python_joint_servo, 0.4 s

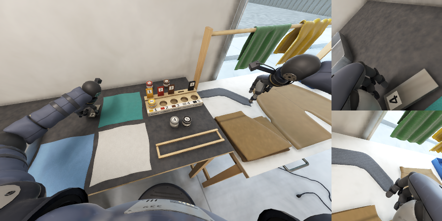R joints 122 67 -122 108 -113 66 -113, 560 -369 1033, 0 1 -100, 94 -35 0, 38, tips 15 10 124, 15 83 126, 6 44 74, -10 40 66, -22 39 60. L joints 46 60 -50 97 37 -113 118, 490 478 883, 0 2 -100, 12 -99 -2, 36, tips 15 -12 125, 15 -82 126, 6 -44 74, -10 -40 66, -21 -39 60. Torso joints 685. Base. Head 5 50. Camera 127 7 1392, 64 6 -77, 9 -100 0
right.servo_j([2.128, 1.166, -2.122, 1.889, -1.964, 1.159, -1.979])
right.gripper.move(0.038)
right.move_thumb(0.015, 0.010, 0.124)
right.move_index(0.015, 0.083, 0.126)
right.move_middle(0.006, 0.044, 0.074)
right.move_ring(-0.010, 0.040, 0.066)
right.move_little(-0.022, 0.039, 0.060)
left.servo_j([0.804, 1.043, -0.875, 1.686, 0.640, -1.977, 2.066])
left.gripper.move(0.036)
left.move_thumb(0.015, -0.012, 0.125)
left.move_index(0.015, -0.082, 0.126)
left.move_middle(0.006, -0.044, 0.074)
left.move_ring(-0.010, -0.040, 0.066)
left.move_little(-0.021, -0.039, 0.060)
torso.move(0.685)
base.move(0.000, 0.000, 0.000)
head.move(0.086, 0.871)

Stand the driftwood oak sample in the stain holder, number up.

left.servo_j([0.790, 1.039, -0.878, 1.678, 0.632, -1.961, 2.073])
head.move(0.088, 0.872)
